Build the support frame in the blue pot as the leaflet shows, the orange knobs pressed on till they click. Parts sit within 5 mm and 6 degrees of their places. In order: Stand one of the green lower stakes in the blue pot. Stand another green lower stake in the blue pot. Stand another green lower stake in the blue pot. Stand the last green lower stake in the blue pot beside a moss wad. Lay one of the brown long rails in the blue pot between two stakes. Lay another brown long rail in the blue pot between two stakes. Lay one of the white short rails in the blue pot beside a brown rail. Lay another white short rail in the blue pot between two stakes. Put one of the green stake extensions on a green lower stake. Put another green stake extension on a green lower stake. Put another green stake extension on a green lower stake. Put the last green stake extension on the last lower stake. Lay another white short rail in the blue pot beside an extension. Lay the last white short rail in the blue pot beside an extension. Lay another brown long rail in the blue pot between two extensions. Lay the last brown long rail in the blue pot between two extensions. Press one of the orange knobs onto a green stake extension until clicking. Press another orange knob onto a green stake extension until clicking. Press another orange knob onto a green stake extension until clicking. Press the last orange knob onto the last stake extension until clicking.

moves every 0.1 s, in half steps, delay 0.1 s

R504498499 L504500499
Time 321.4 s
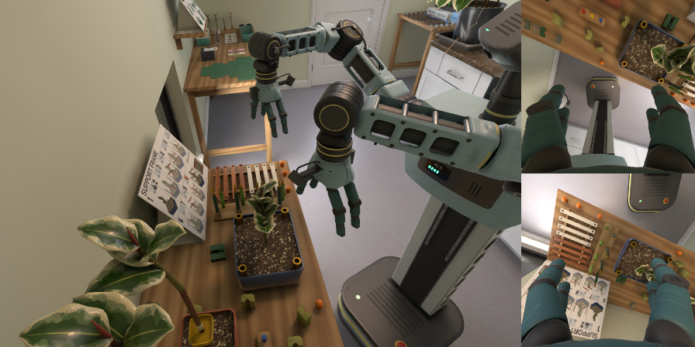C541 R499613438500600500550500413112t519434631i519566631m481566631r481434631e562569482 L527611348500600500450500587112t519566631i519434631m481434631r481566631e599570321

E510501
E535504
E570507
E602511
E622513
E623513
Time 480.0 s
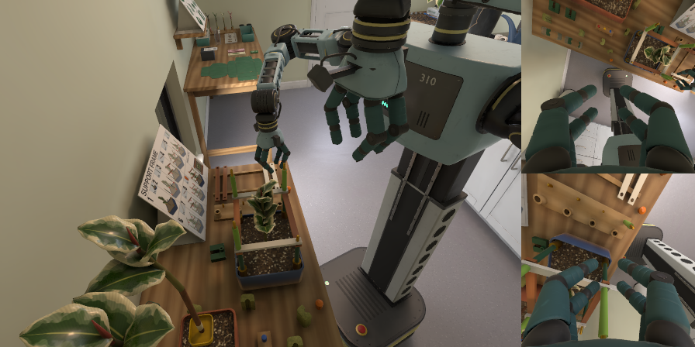C541 R503651430507599490588498547025t519479631i519521631m481520631r481480631e518575506 L532562334500600500454500589030t519523631i519477631m481477631r481523631e600524302

R545608552518554509500
R541584543514544507500
R531556532509530505500
R521536520505520503500
R512520511
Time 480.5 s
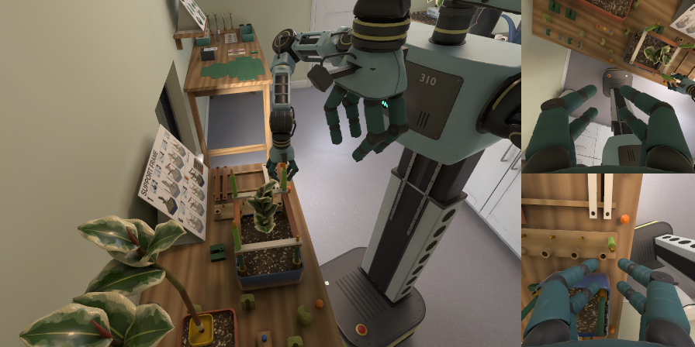C541 R510670440500600498599500515025t519479631i519521631m481520631r481480631e520580507 L532562334500600500454500589030t519523631i519477631m481477631r481523631e600524302

R506508505
R504502502
hold
hold
R503526504502500501500e489506490
R502554505
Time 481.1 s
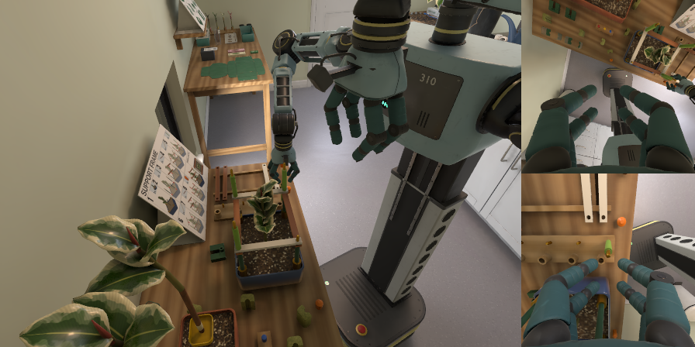C541 R511672441500600499599500512025t519479631i519521631m481520631r481480631e521580507 L532562334500600500454500589030t519523631i519477631m481477631r481523631e600524302

R502576505
R503580504
R504566502
R504546502
R504524502
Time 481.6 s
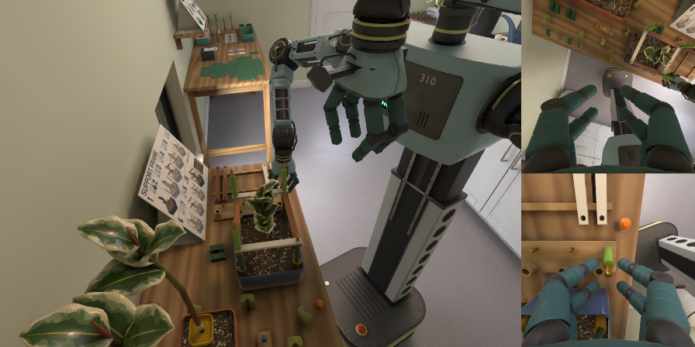C541 R511686442500600500599500512025t519479631i519521631m481520631r481480631e517585503 L532562334500600500454500589030t519523631i519477631m481477631r481523631e600524302

hold
R503502499500500500500
hold
hold
hold
R500498500t500505500i500495500m500496500r500505500 L528482512
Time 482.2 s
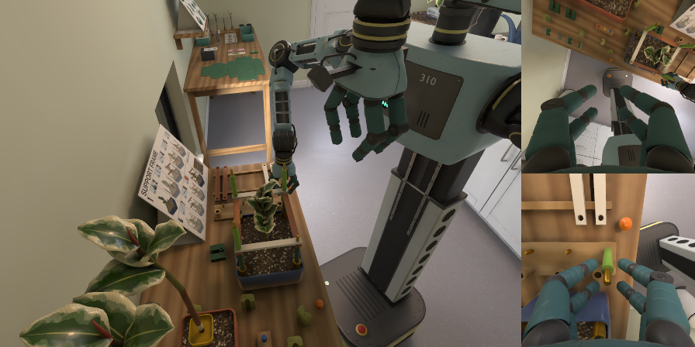C541 R511688442500600500599500512025t519479631i519521631m481520631r481480631e517587502 L532562334500600500454500589030t519523631i519477631m481477631r481523631e600524302

L551466524
R500498500t500505500i500495500m500496500 L569456533
Rt500505500i500495500m500496500r500505500 L573460533
Rt500505500i500495500m500496500r500505500 L560472528
Rt500505500i500495500m500496500 L542484519
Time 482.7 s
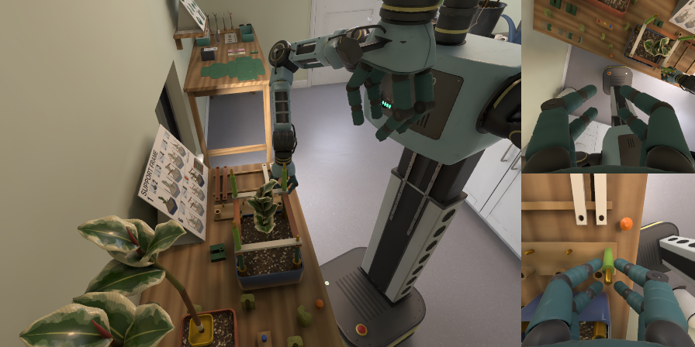C541 R511688442500600500599500512013t519486631i519515631m481516631r481485631e517587502 L542556339500600500454500589030t519523631i519477631m481477631r481523631e605522301

Rt500499500i500500499m500496500r500504500 L523494512
Rt500503499i500495498m500497499r500503499
Rt500509496i500485494m500489495r500512495 L505498503
R503496499t500516493i500476489m500481490r500520489
R503476499t500517492i500474487m500479489r500521488
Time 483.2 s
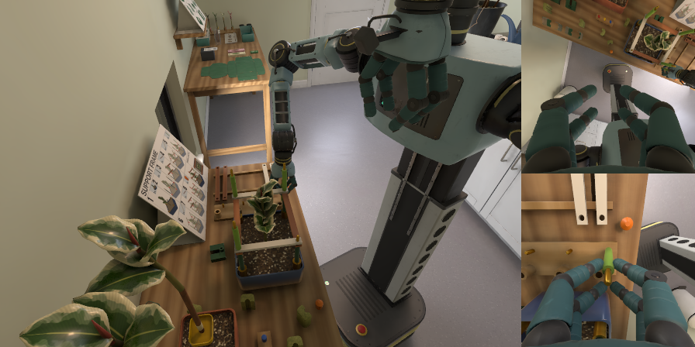C541 R511688442500600500599500512009t519487631i519513631m481508629r481494629e517587502 L546555341500600500455500589030t519523631i519477631m481477631r481523631e607522301

R503452499t500517492
R501426498m500483491
R498406495502496501500
R487386482500486500500
R474370467501474498500
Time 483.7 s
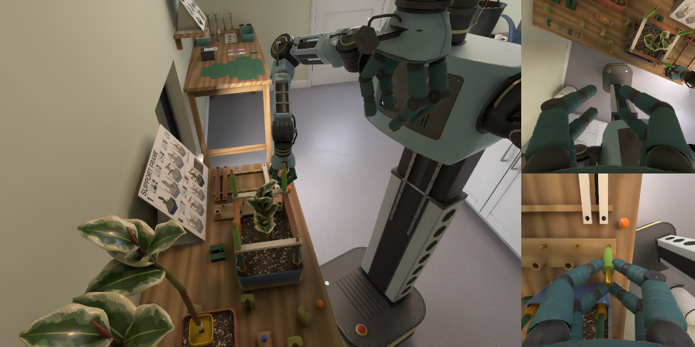C541 R510677441500600500599500513008t519488630i519512631m481506628r481495628e519583505 L546555341500600500454500589030t519523631i519477631m481477631r481523631e607522301

R464360452501464498500
R459356441501456498500
R458356429500450500500e460478464
R459358423500444500500e450478452
R467358416500438500500e442472439
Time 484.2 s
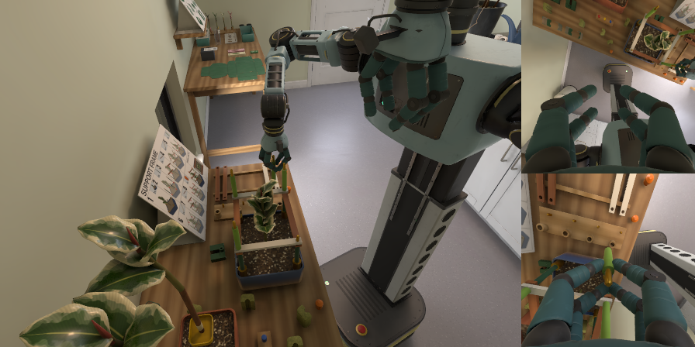C541 R503649431500600500592500538008t519488630i519512631m481506628r481495628e517577505 L546555341500600500454500589030t519523631i519477631m481477631r481523631e607522301

R476360411500434500500e439474426 Le503496504
R496372408500434500500
R517386405500434500500
R543410403500434500500
R564434398500432500500
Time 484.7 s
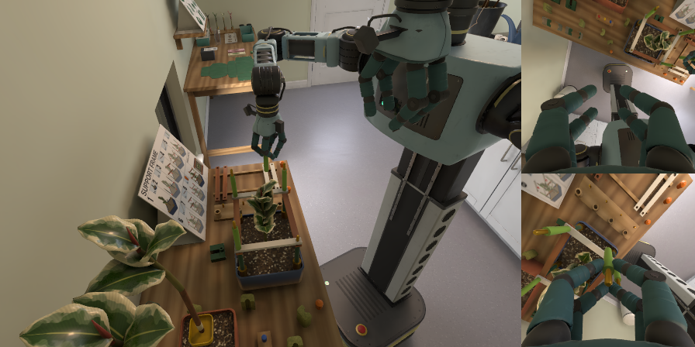C541 R500624413500600500567500574008t519488630i519512631m481506628r481495628e506572491 L546555341500600500454500589030t519523631i519477631m481477631r481523631e608521302

R582464389501428498500
R589492379501422498500
R587518369501418498500e472508344
R578536362498414499500e486510344
R562550357498412499500
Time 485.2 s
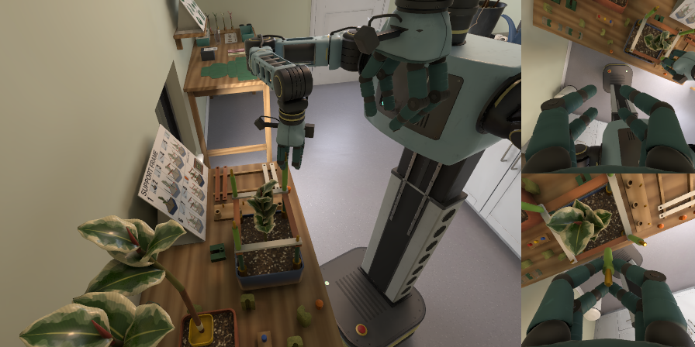C541 R515619390500600502521498598008t519488630i519512631m481506628r481495628e496571466 L546555341500600500454500589030t519523631i519477631m481477631r481523631e608521302

R547558356498410499500
R531556370498418499500
R520550391496430500500
R510536424496450500500
R504524453496466500500
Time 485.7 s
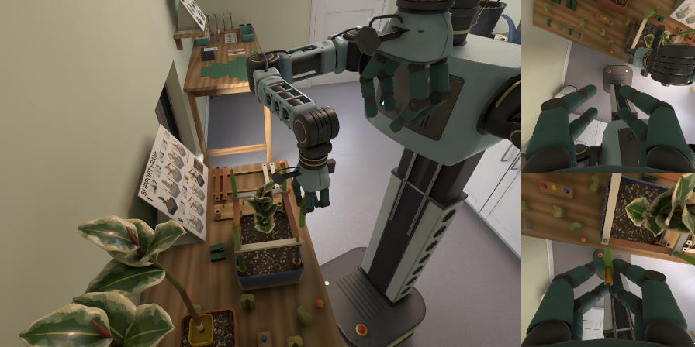C541 R522630363500600502465498594008t519488630i519512631m481506628r481495628e498574437 L546555340500600500455500589030t519523631i519477631m481477631r481523631e608521302

R500512478497482501500
R500506491
hold
R500500500
hold
hold
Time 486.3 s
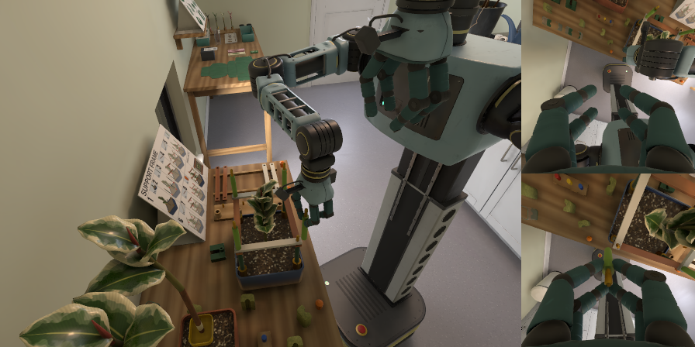C541 R523632358500600501455499589008t519488630i519512631m481506628r481495628e500575431 L546555341500600500454500589030t519523631i519477631m481477631r481523631e608521302

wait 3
R500498504
hold
hold
R502500505
hold
hold
R501498503
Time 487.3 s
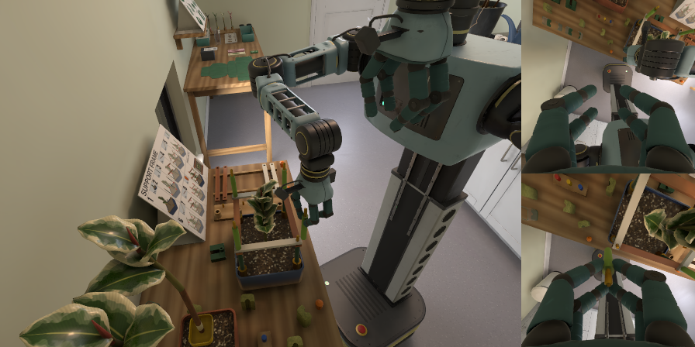C541 R522632359500600501455499589008t519488630i519512631m481506628r481495628e500575432 L546555341500600500454500589030t519523631i519477631m481477631r481523631e608521302

R500500504
R491504518
R484510532
R483514534
R486516527
R494512515
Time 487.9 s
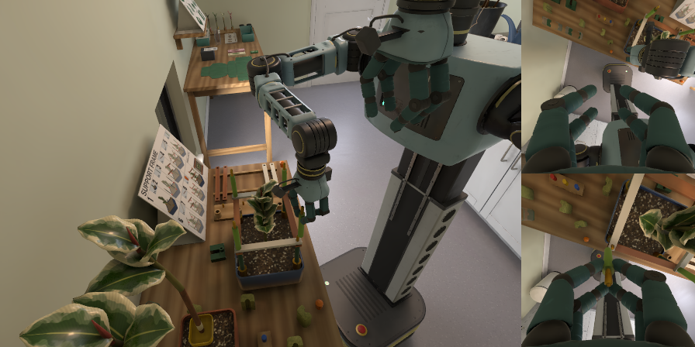C541 R520633362500600501455499589008t519488630i519512631m481506628r481495628e499576435 L546555341500600500454500589030t519523631i519477631m481477631r481523631e608521302

hold
R501502503
hold
hold
hold
